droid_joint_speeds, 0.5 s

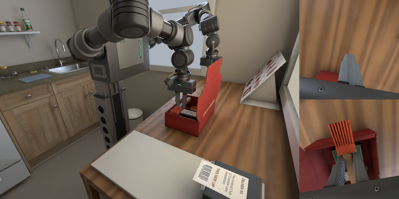R joints 107 13 -110 105 -71 12 92, 488 -96 120, 0 0 -100, -100 0 0, 17. L joints 118 29 -121 108 -73 16 74, 510 264 162, 0 11 -99, 100 0 0, 0. Torso joints 748. Base. Camera 733 -659 431, -54 73 -42, 81 58 -5

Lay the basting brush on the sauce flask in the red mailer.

[-0.09, -0.35, 0.03, -0.38, -0.01, 0.04, -0.01, 0.86, 0.00, -0.01, 0.00, 0.00, 0.00, 0.00, 0.01, 1.00, 0.000, 0.000, 0.000, 0.000]
